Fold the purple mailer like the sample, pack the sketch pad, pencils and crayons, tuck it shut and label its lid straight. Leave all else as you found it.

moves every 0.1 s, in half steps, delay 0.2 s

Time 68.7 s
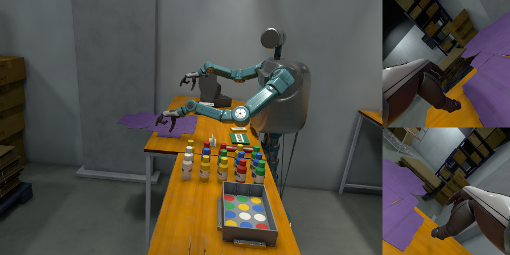C520 R497616790469595502405469507051t515502624i515592626m506544574e603593815 L470647649466594505593534486050t515498624i515409625m506456574e574613612

R464590517503514503500e480530466
R467596514503512503500
R468598513500512503500
R473592511500510503500
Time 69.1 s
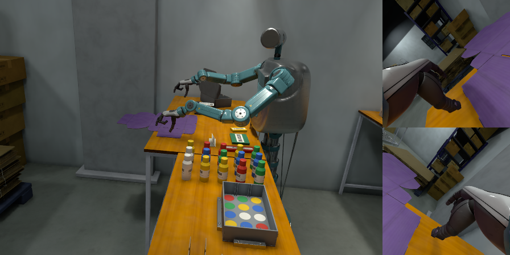C520 R487632795468594507407467518051t515502624i515592626m506544574e596599806 L470647649466594505593534486050t515498624i515409625m506456574e574613612

R484558506
hold
hold
hold
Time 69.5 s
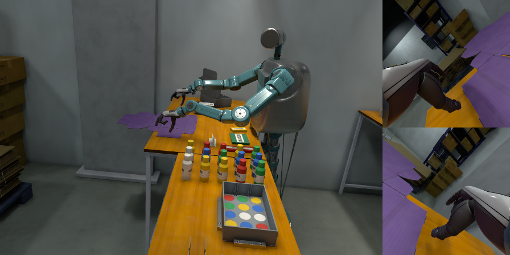C520 R482647796467594508409466523051t515502624i515592626m506544574e592605798 L469647649466594505593534486050t515498624i515409625m506456574e574613612

R497530503 L500532500
R494558503 L499558499
R496558501 L500558500
R497538500 L499538499
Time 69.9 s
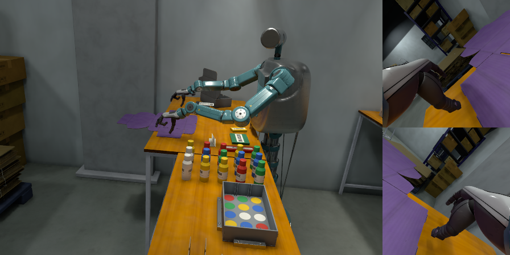C520 R482651797467594508409466523051t515502624i515592626m506544574e592606797 L470652648466594505593534486050t515498624i515409625m506456574e575614613

R501518499 L500520500
R503510500
hold
Lt500501501
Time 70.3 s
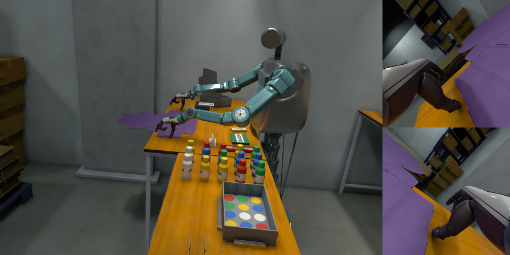C520 R481657797467594508409466523049t515504624i515592626m506544574e590608793 L469657648466594505593534486049t515497624i515409625m506456574e575615615

R499508499 L501508501
R498508491t501498500 L501508510t501501501
R498506483t501497500 L501506518
R497506479 L500506521t503502500
R497506481 L501506518t504502500
